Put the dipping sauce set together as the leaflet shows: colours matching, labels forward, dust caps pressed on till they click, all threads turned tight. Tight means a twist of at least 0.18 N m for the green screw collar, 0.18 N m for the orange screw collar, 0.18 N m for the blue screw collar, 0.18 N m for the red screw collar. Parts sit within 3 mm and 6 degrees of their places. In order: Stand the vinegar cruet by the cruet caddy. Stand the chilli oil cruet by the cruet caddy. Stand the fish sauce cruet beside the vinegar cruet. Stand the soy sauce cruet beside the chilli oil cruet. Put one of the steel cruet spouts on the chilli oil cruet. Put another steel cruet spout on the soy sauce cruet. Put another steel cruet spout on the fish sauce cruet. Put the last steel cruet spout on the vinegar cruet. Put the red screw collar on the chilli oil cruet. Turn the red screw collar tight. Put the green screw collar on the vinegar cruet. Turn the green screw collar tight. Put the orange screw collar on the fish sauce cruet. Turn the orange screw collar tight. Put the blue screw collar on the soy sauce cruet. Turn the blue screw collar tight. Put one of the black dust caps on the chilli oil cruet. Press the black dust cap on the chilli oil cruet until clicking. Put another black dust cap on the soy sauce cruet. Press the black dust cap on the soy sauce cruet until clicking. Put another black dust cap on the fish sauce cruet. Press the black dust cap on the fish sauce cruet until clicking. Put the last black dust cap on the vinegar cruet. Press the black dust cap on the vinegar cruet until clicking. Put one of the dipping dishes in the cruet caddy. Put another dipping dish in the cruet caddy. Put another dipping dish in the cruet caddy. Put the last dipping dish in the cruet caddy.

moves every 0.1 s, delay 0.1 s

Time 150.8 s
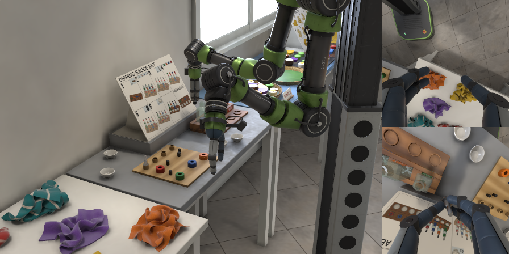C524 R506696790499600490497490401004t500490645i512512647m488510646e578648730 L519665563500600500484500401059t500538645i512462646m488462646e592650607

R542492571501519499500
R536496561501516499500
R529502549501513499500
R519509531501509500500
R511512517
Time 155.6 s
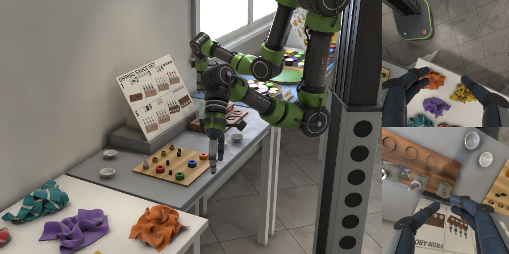C524 R509694796501600490499490400019t500482645i512517647m488517646e576647733 L519665563500600500484500401059t500538645i512462646m488462646e592650607

R458519424499472501500
R458519425499472501500
R458520425499472501500
R457520425500472501500
R456519424500472501500
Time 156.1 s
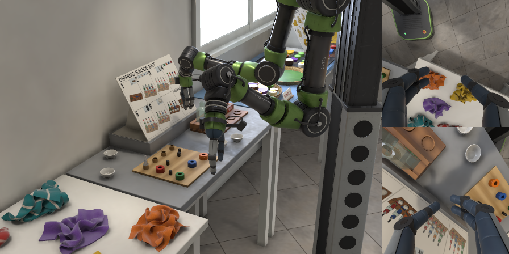C524 R491702762505600492542490410019t500482645i512517647m488517646e577648724 L519665563500600500484500401059t500538645i512462646m488462646e592650607

R456519424499472501500
R456519424499472501500
R457519425499472501500
R457518425499472501500
R457518425499472501500
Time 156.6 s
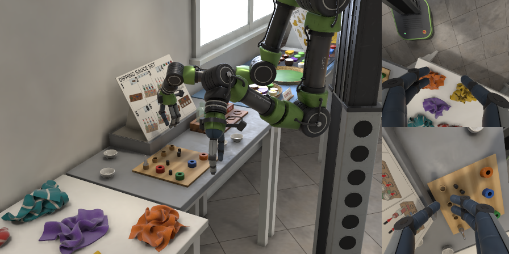C524 R475710733508600494571491430019t500482645i512517647m488517646e571647720 L519665563500600500484500401059t500538645i512462646m488462646e593650607

R457519425499472501500
R457518427499473502500
R461516434499476501500
R467513443499479501500
R476509458499485501500
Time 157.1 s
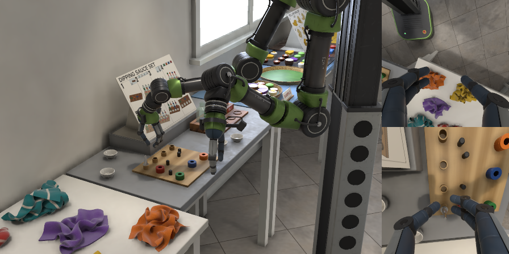C524 R458718703509600497592491462019t500482645i512517647m488518646e555641713 L518665563500600500484500401059t500538645i512462646m488462646e593650607

R484506472499489501500
R492503486
hold
R500500499
hold
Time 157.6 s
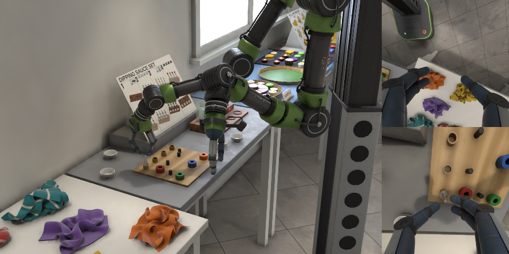C524 R453720693509600498596491474019t500482645i512517647m488518646e546636708 L519665563500600500484500401059t500538645i512462646m488462646e593650608

hold
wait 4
R501499502
hold
hold
hold
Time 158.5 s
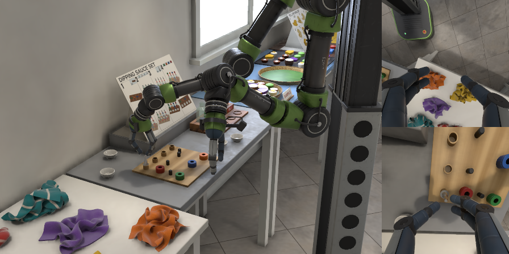C524 R453720694509600498596491474019t500482645i512517647m488518646e545636708 L519665563500600500484500401059t500538645i512462646m488462646e593650607

R502505502500500501500
R502511502
R502520502
R501525502
R501525501
R502522501
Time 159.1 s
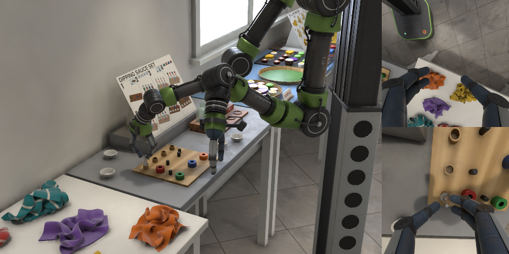C524 R453725694508600498596491474019t500482645i512517647m488518646e543634708 L519665563500600500484500401059t500538645i512462646m488462646e593650607

R501513500
hold
hold
hold
hold
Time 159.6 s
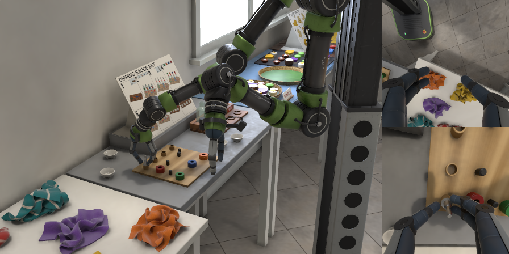C524 R453731694508600498596492474019t500482645i512517647m488518646e539631707 L519665563500600500484500401059t500538645i512462646m488462646e593650608

Rt500504500i500495500m500496500
hold
Ri500495500m500496500
Rt500504500i500495500m500495500
Rt500504500i500495500
Ri500498500m500501500
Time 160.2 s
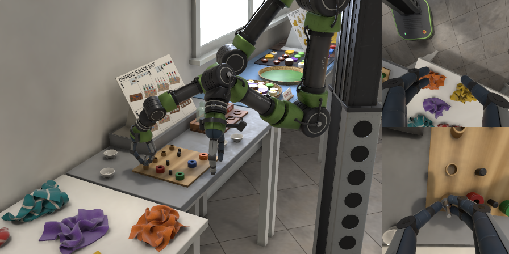C524 R453731694508600498596492474010t500486645i512512647m488513646e539631707 L519665563500600500484500401059t500538645i512462646m488462646e593650608

Rt500499500m500499499
R501499501t500503499i500496498m500497499
R501495501i500495498m500496499
R501489501t500502499i500496498m500497499
R501480500t500502499
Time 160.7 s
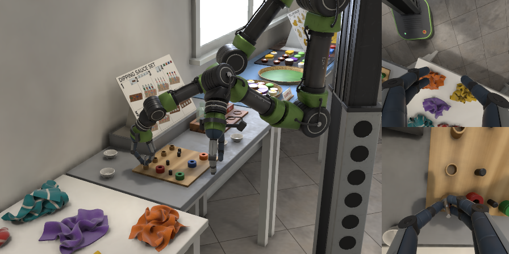C524 R453731694508600498596491474007t500488645i512511647m488512646e540632707 L518665563500600500484500401059t500538645i512462646m488462646e593650607

R502473501
R506470507500502500500t500503499
R511471516500504500500
R520475533500508500500i500499500
R529479548500512500500t500503499m500498500
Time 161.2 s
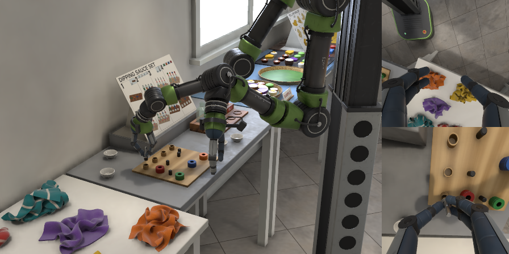C524 R455720697508600498595492471005t500488645i512509646m488511646e550639710 L519665563500600500484500401059t500538645i512462646m488462646e593650607

R537482561500516500500i500498499m500497499
R541482568500518500500t500504499i500497499
R543482571500519499500m500496499
R544481573500519499500
R544481573500519499500
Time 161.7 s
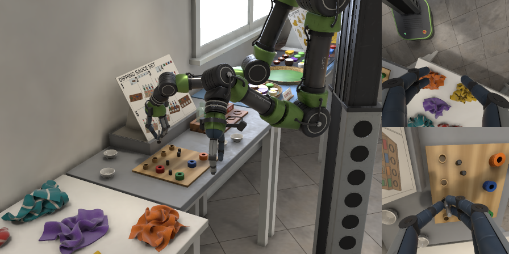C524 R467713720506600496588492452004t500489645i512509646m488511646e565645718 L519665563500600500484500401059t500538645i512462646m488462646e593650607

R544481573501519499500m500496498
R544482573501519499500
R544482573501519500500
R544482573500519500500
R544481573501519500500
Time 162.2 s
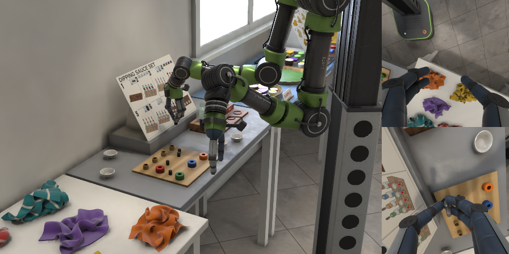C524 R484706750505600493572492431004t500489645i512508646m488511646e578648722 L519665563500600500484500401059t500538645i512462646m488462646e593650607

R544481573501520499500
R543481573501519499500
R542482571500519499500
R540483568500518499500
R534488558501515500500
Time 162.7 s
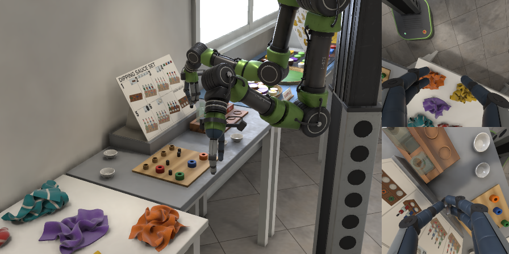C524 R503697783503600492548491413004t500489645i512508646m488511646e582649727 L519665563500600500484500401059t500538645i512462646m488462646e592650607

R527495546501512500500
R518505529
R510510516501504499500i500499500m500496499
R504510506t500502499m500497499
hold
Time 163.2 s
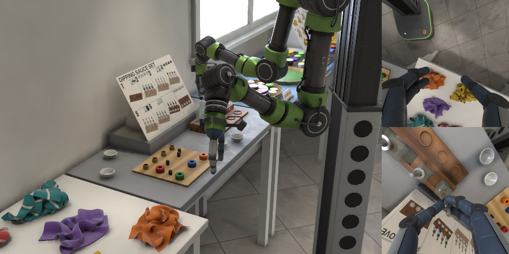C524 R511697798502600491536491407004t500489645i512508646m488511646e581648730 L519665563500600500484500401059t500538645i512462646m488462646e592650607

Rm500497499
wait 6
R501499499
hold
hold
R501499499500500499500
R501500498500500497500
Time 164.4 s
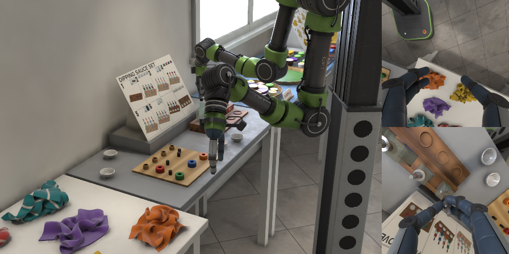C524 R511698799503600492535492407004t500489645i512509646m488511646e581648730 L519665563500600500484500401059t500538645i512462646m488462646e592650607

R500503498
R500506499500500498500
R501510500
R501512500
R502512500
